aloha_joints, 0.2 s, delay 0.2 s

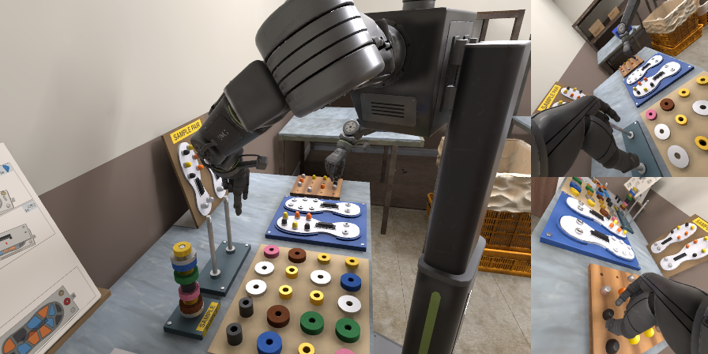R joints 7 59 -40 91 96 -47 -77, 372 -292 44, 0 0 -100, 26 96 0, 13, tips 12 21 105, 13 57 105, 6 37 62, -8 34 56, -18 33 50. L joints 72 113 -105 133 108 -36 -59, 263 341 238, 0 0 -100, -54 84 0, 38, tips 13 -5 104, 12 -73 105, 5 -36 63, -9 -33 55, -18 -33 50. Torso joints 875. Base. Camera -195 779 572, 61 -69 -40, -76 -65 -3
[1.265, 1.981, -1.837, 2.322, 1.889, -0.631, -1.027, 0.47, 0.013, -0.005, 0.104, 0.012, -0.073, 0.105, 0.005, -0.036, 0.063, -0.009, -0.033, 0.055, -0.018, -0.033, 0.050, 0.131, 1.033, -0.704, 1.582, 1.678, -0.814, -1.341, 0.17, 0.012, 0.021, 0.105, 0.013, 0.057, 0.105, 0.006, 0.037, 0.062, -0.008, 0.034, 0.056, -0.018, 0.033, 0.050, 0.875, 0.000, 0.000, 0.000]

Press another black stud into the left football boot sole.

[1.264, 1.980, -1.838, 2.322, 1.889, -0.631, -1.027, 0.46, 0.012, -0.004, 0.104, 0.012, -0.074, 0.105, 0.005, -0.036, 0.063, -0.009, -0.033, 0.055, -0.018, -0.033, 0.050, 0.141, 1.016, -0.713, 1.560, 1.665, -0.821, -1.340, 0.16, 0.012, 0.021, 0.104, 0.013, 0.057, 0.105, 0.006, 0.037, 0.062, -0.009, 0.034, 0.055, -0.018, 0.033, 0.050, 0.875, 0.000, 0.000, 0.000]
